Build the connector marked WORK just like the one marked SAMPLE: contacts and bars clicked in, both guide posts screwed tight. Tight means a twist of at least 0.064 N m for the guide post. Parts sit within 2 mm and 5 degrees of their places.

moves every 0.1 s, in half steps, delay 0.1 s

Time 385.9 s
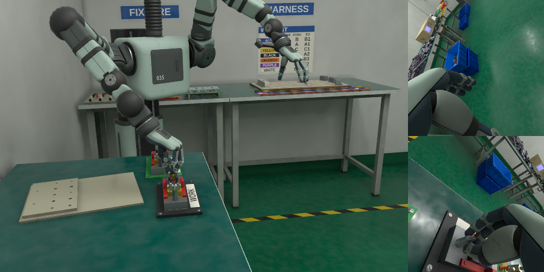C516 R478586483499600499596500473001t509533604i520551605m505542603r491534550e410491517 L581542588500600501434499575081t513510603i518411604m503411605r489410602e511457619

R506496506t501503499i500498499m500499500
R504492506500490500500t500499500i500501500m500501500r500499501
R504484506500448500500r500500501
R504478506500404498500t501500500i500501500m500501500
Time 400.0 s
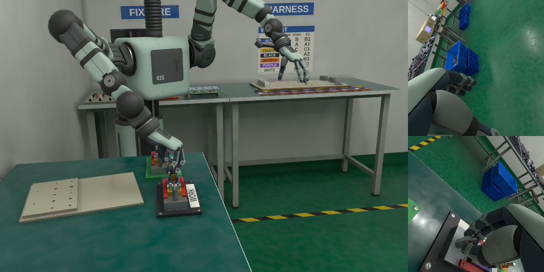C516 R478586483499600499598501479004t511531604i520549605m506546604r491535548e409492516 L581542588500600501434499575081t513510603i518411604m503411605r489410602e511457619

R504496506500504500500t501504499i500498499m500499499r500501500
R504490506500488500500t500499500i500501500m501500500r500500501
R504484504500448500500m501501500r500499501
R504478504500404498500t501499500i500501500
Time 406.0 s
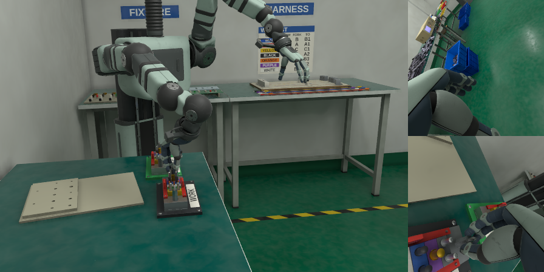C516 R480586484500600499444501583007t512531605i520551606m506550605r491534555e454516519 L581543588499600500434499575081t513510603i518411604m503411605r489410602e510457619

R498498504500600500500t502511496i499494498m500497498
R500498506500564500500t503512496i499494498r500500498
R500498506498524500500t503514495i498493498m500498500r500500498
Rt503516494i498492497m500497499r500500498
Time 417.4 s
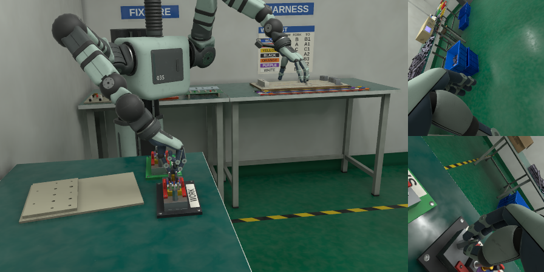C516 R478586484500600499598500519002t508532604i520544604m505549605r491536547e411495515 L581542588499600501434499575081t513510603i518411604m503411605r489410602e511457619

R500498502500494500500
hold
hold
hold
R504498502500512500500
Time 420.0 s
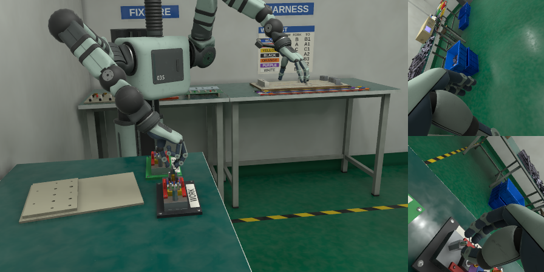C516 R479582484500600499600500506013t511527604i520551605m505553605r492534552e409492516 L581543588499600501434499575081t513510603i518411604m503411605r489410602e511457618

R500498504498492500500t502499500r500500503
R500500504498454500500r500500502
R500502502500412500500r500500502
R502508502500390500500
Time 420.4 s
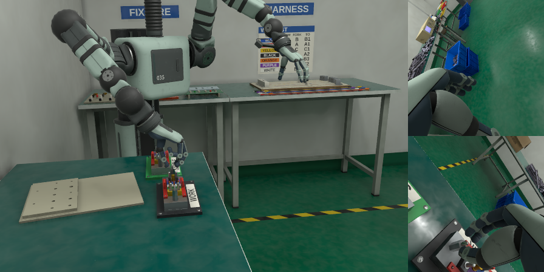C516 R479582484500600499596500528014t512526604i520552605m505553605r492534554e411493516 L581542588500600500434499575081t513510603i518411604m503411605r489410602e511457618

R502514502500394500500
R500516504500432500500
R498516506t500502500i500498500m500498500
Rt500505500i500495500m500495500
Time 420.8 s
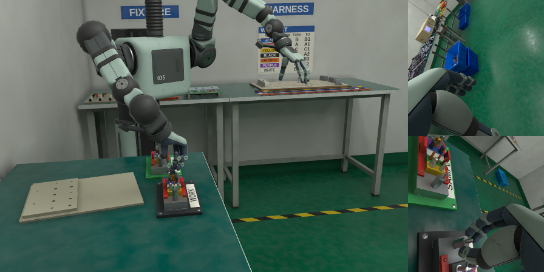C516 R480585484501600499562501578014t512526604i520552605m505553605r492534555e428500513 L581543588499600501434499575081t513510603i518411604m503411605r489410602e510457618

R498502504m500495500
Rt500499500i500495500m500495500
R502500502500502502500t501499500i500496500m500495500
Rt501508498i499497499m500497499
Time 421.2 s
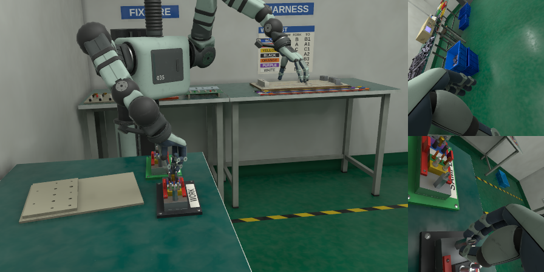C516 R479586484501600499563500578009t512527605i520548606m505548606r492534555e428501513 L581542588500600501434499575081t513510603i518411604m503411605r489410602e510457619

Rt502517495i499495498m499496497r500500497
R498498502t502522492i498493497m499494496
Ri498492496
R500498504500504500500i498490496m500493497r500500498
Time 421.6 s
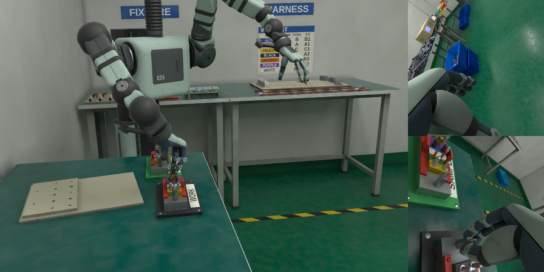C516 R479586484500600499563501577005t512530604i520548606m505547605r492534553e428501513 L581543588499600501434499575081t513510603i518411604m503411605r489410602e510457619

R500498506500518500500t502518493r500500498
R500496506500532498500r500500498
R500498504500538498500r500500498
R500498504500540500500
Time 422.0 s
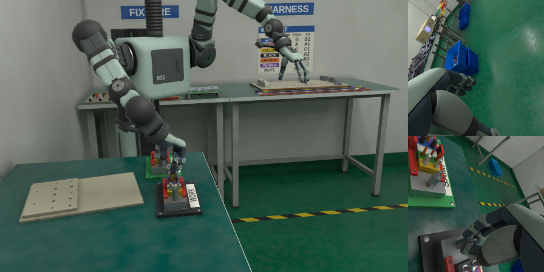C516 R479586484501600499575500566004t512530604i521547605m505546605r492534551e425500513 L581543588499600501434499575081t513510603i518411604m503411605r489410602e510457619

R500498504500540500500r500501498
R502498504500538500500
R500498504500538500500e468496502
R500498502500538500500t506518493r500501498
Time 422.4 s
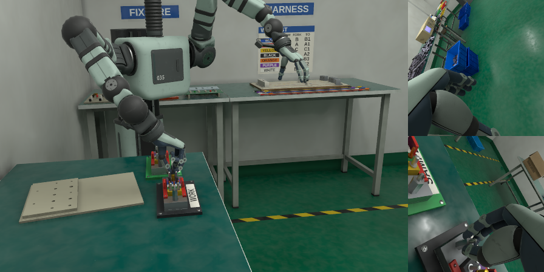C516 R479586484500600499590500543003t509530604i521546605m505546605r492535549e418497514 L581542588499600501434499575081t513510603i518411604m503411605r489410602e510457619

R500498502500540500500
R500498502500540500500
R502498502500540502500
R502498502498538502500t510517494m500491496
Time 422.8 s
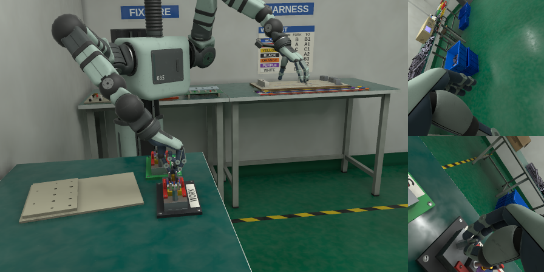C516 R479586484500600499599500515002t507532603i521545605m505548605r492536547e411496515 L581542588499600501434499575081t513510603i518411604m503411605r489410602e510457619

R500498500498528500500
R500498500500518500500
R500498500500514500500t513517494m499490495
R500498500500514500500
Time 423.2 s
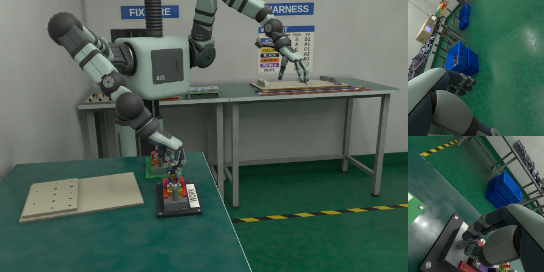C516 R479586484500600499600500497001t506532603i521544604m506548606r492536547e408495515 L581542588499600501434499575081t513510603i518411604m503411605r489410602e511457619

R500498502500498500500
Rt515517493m498488494
hold
hold
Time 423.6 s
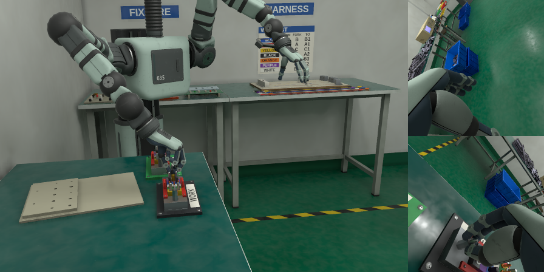C516 R479586484500600499600500497001t506533603i521544604m505548605r492536547e408494515 L581543588499600501434499575081t513510603i518411604m503411605r489410602e511457619

hold
R500498504i497492496
R500498506t512512495i498494497m500492496
R500494506t504504499i499498499m500497499
R500490506t500499500i500501500m500501500
R500482506
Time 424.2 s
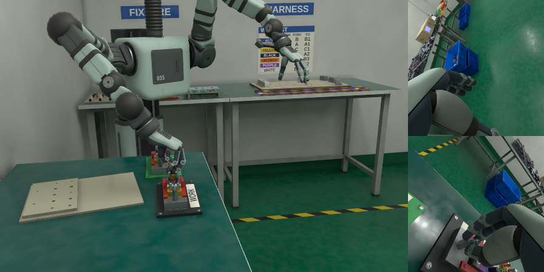C516 R479586484500600499600500497002t506532603i521545604m503548605r492536547e408494516 L581543588499600501434499575081t513510603i518411604m503411605r489410602e510457619

R500476504
R500478500500502500500
R502484496500504502500t502498500i500504500m501502500r500499502
Rt504495501i500506501m501504500r500499504
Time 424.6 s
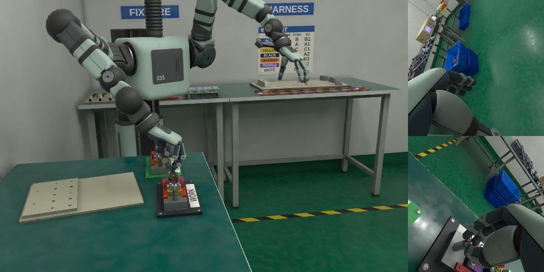C516 R479583485500600499600500496004t506531603i521546604m504549605r492536547e407492516 L581542588500600500434499575081t513510603i518411604m503411605r489410602e510457619

Rt505495501i499506501r500500505
R500498502m501502500r500499505
Ri499502500r500499504
Rt502499500i500501500r500499503
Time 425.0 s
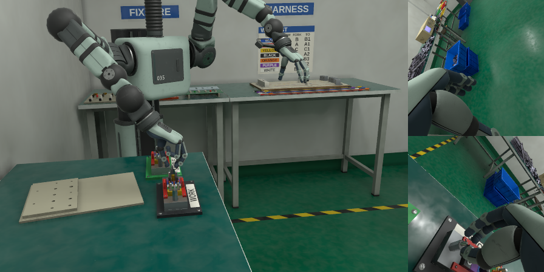C516 R479582484499600499600501495013t511527604i520552605m505553605r492535552e408492517 L581543588499600501434499575081t513510603i518411604m503411605r489410602e510457619

hold
Rr500500501
Rr500500501
R500500502
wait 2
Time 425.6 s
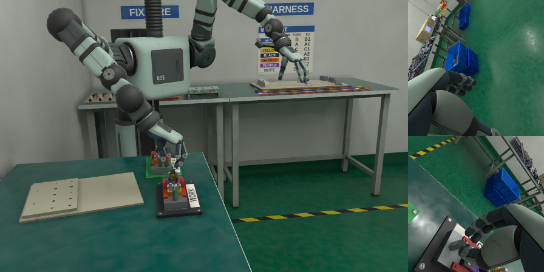C516 R479582484499600499600501495014t513526604i520552605m505553605r492534555e408492517 L581543588499600501434499575081t513510603i518411604m503411605r489410602e510457619

hold
R502484504
R502468508t500498500i500503500m500502500
R505448520t500494500i500506500m500506500
R508436532t500491500i500509500m500509500
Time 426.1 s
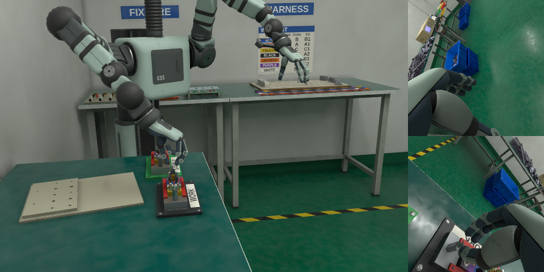C516 R479578485499600499600501495016t513525604i520554605m505554605r492534556e406488519 L581543588499600501434499575081t513510603i518411604m503411605r489410602e510457619

R512436543t500489500i500511500m500511500
R514444547500502500500t500489500i500511500m500511500
R512454545t500490500i500509500m500509500
R510462539i500506500m500506500
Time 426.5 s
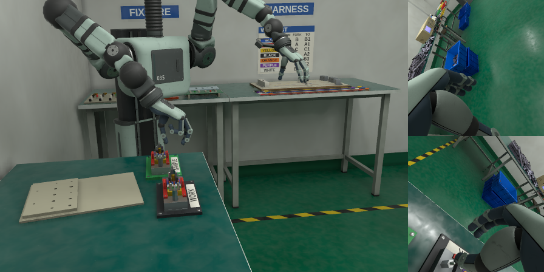C516 R481567492500600499600500494038t513514604i520565605m505565605r492534556e404482522 L581542588499600501434499575081t513510603i518411604m503411605r489410602e510457619

R509472528
R507480520
hold
R500496504
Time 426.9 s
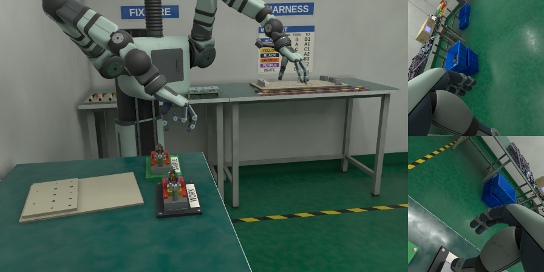C516 R484560498500600499600500494050t513508604i520571605m505570605r492534556e403478526 L581543588499600501434499575081t513510603i518411604m503411605r489410602e510457619

hold
hold
hold
hold
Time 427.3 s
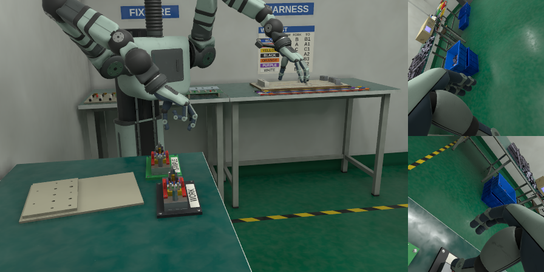C516 R483560498500600499600500494050t513508604i520571605m505571605r492534556e403478526 L581543588499600501434499575081t513510603i518411604m503411605r489410602e510457619

hold
hold
hold
hold
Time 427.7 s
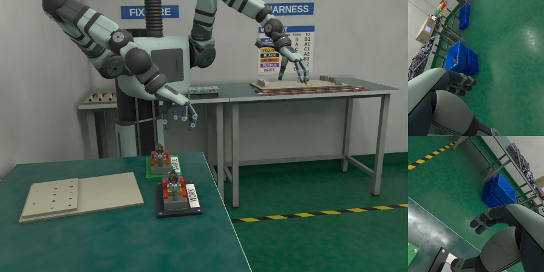C516 R483560498500600499600500494050t513508604i520571605m505571605r492534556e403478526 L581543588499600501434499575081t513510603i518411604m503411605r489410602e510457619

done
